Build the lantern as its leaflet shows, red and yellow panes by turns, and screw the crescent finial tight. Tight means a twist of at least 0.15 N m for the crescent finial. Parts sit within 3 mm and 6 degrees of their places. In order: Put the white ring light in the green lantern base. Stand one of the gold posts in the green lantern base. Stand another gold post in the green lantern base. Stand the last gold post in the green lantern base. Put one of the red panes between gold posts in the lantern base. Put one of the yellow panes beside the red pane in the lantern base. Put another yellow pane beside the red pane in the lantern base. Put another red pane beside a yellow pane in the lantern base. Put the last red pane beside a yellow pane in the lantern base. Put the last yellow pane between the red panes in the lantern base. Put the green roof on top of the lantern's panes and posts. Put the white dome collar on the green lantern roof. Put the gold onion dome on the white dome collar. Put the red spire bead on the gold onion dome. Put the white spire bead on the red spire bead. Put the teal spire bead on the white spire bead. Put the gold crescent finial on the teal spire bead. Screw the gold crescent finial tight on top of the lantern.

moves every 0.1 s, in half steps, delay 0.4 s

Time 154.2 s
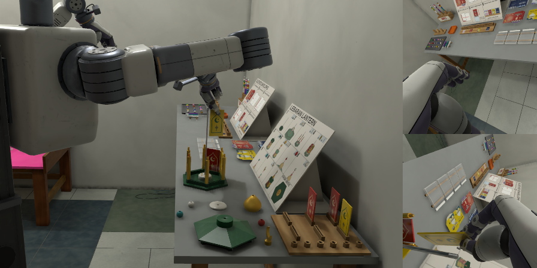C516 R518576583549587512475500597000t514538625i523550625m506552625r490543556l478542551e531517480 L408536621500600500437500422096t515512623i521394624m504394625r487393622l472396602e333543591

R475582475
R490586463500496500500
R500576466
R502556479
R500532491
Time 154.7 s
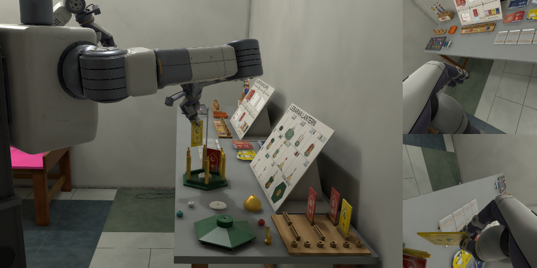C516 R499591591542587527445500584000t514538625i524550625m506552625r490543556l478542551e528525487 L408536621500600500437500422096t515512623i521394624m504394625r487393622l472396602e333543591

hold
hold
hold
hold
R508500493507508504500
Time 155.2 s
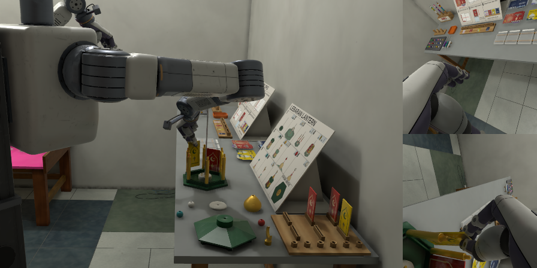C516 R499608585542586528444500583000t514538625i524550625m506552625r490543556l478542551e530537484 L409536621500600500437500422096t515512623i521394624m504394625r487393622l472396602e333543591

R514502487512518507500
R515506485511518506500e510530473
R509506491509514505500t506522491i499496498m499493496
R505506496
hold
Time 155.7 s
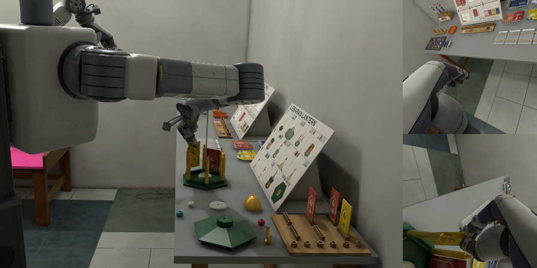C516 R499608584541586529447497585000t514538625i524550625m506552625r490543556l478542551e530538483 L408536621500600500437500422096t515512623i521394624m504394625r487393622l472396602e333543591

R500500500
hold
hold
hold
hold
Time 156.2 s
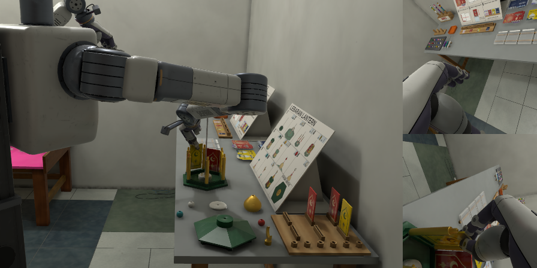C516 R501609582542586530454491589000t515539625i524550625m506553625r490543556l478542551e532543479 L408536621500600500437500422096t515512623i521394624m504394625r487393622l472396602e333543591

R500504500499498497500
R500508500
R498508499499498497500
R498508499
R500508500
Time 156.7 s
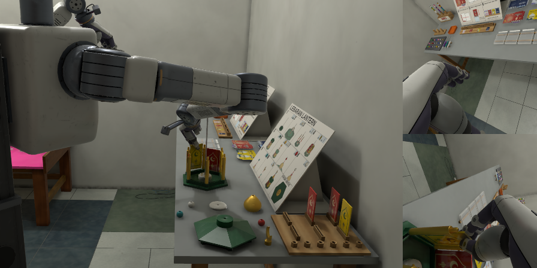C516 R501609582542586530454492589000t515539625i524550626m506553625r490543556l478542551e532543478 L408536621500600500437500422096t515512623i521394624m504394625r487393622l472396602e333543591

R500510500
R500512500
R500500500
hold
hold
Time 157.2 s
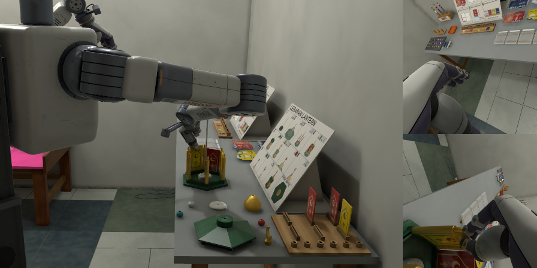C516 R501611582543585530453493588000t515539625i524550625m506553625r490543556l478542551e531544479 L408536621500600500437500422096t515512623i521394624m504394625r487393622l472396602e333543591

hold
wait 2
R500494500
R498488499
R500490500503500499500
hold
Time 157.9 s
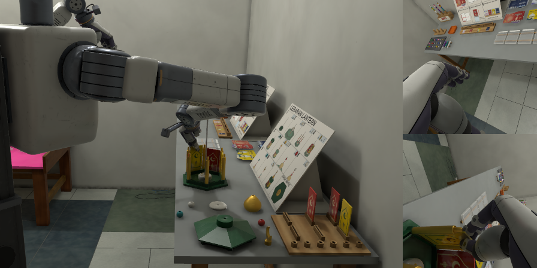C516 R501611582543585530453493588000t515539625i524550626m506553625r490543556l478542551e531544479 L408536621500600500437500422096t515512623i521394624m504394625r487393622l472396602e333543591

R501502498
R500500500
R500500500500502500500
hold
hold
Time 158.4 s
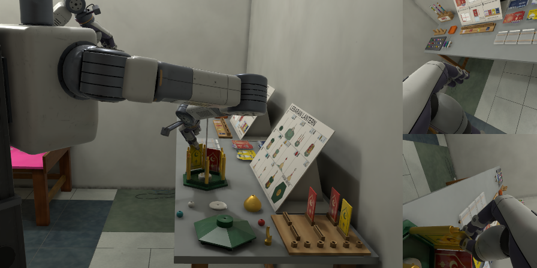C516 R501610582543585531453492588000t515539625i524550626m506553625r490543556l478542551e532544478 L408536621500600500437500422096t515512623i521394624m504394625r487393622l472396602e333543591

hold
R500502500
R499504502498498499500
R499506502
R500506500
R500508500499500502500
R500508500
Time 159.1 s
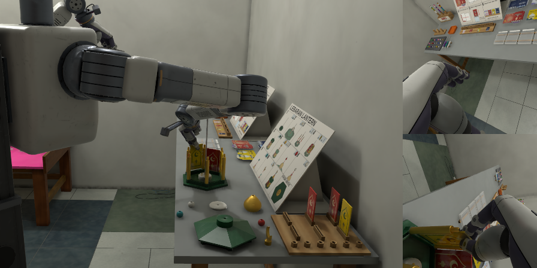C516 R501610582543585530454492588000t515539625i524550626m506553625r490543556l478542551e532544478 L408536621500600500437500422096t515512623i521394624m504394625r487393622l472396602e333543591

R500510500t506522491i498495497m500494497
R500510500
R500510500
R500510500
R500508500
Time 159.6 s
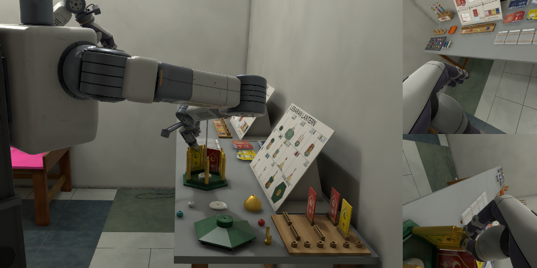C516 R501611582543585530453493588000t515539625i524550626m506553625r490543556l478542551e531545479 L408536621500600500437500422096t515512623i521394624m504394625r487393622l472396602e333543591

R500504500
hold
hold
Rt503511496i499497499m499496498
Rt501500500i500501500m500499500
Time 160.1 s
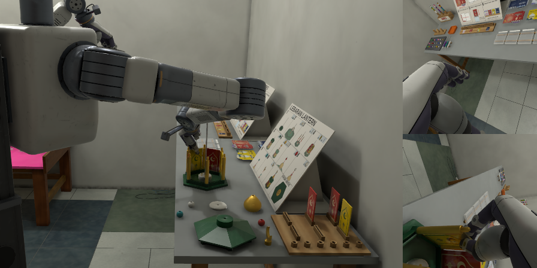C516 R501614582543585530453493588000t515539625i524550626m507553625r490543556l478542551e531547479 L408536621500600500437500422096t515512623i521394624m504394625r487393622l472396602e333543591

Rt500498500i500503501m500502500
Rt500497500i501506501m500505500
Rt501494499i500512501m500509500r500499502l500499501
Rt501494499i500512499m500506500r500498504l501498505
Rt500498500i500509500r500499503l500499503
Ri500502499r500499506l501499505
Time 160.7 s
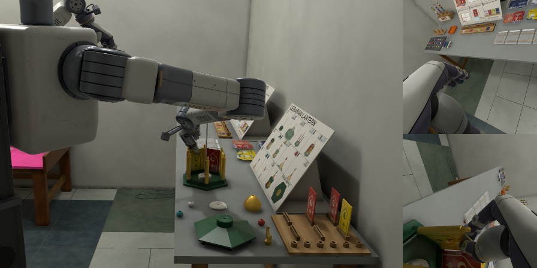C516 R501614582543585530453493588001t514536625i523551626m507554625r490543556l478542551e531547479 L408536621500600500437500422096t515512623i521394624m504394625r487393622l472396602e333543591

Rl501499504
Rt500501500i500498499r500499505l501499504
Rr500500502
Rr500500502l500500501
Rr500500501l500500501
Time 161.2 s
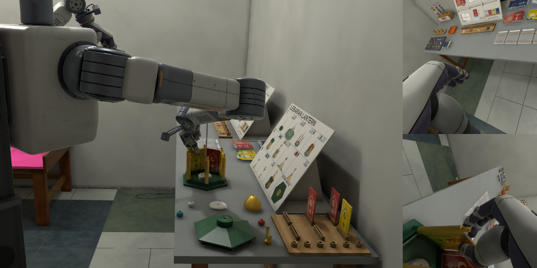C516 R501614582543585530453493588014t515532625i523562626m507561625r490541562l478540556e531547479 L408536621500600500437500422096t515512623i521394624m504394625r487393622l472396602e333543591

hold
hold
R500476500
R500450500
R503422499501510503500e510456494
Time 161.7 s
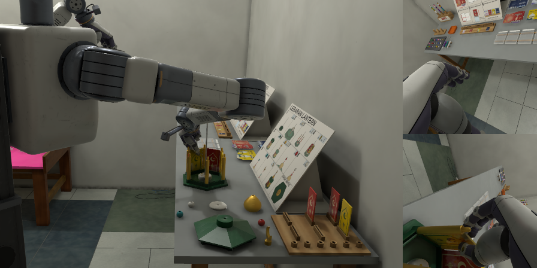C516 R501614582543585530453493588013t515533625i524561625m507561625r490540566l479539559e531547479 L408536621500600500437500422096t515512623i521394624m504394625r487393622l472396602e333543591

R505410496502520505500t500499500i500501500m500501500e508450498
R509396496503530506500
R512390495502536508500
R512386495503538511500
R510390494503538511500t500499500i500501500m500501500e495444509
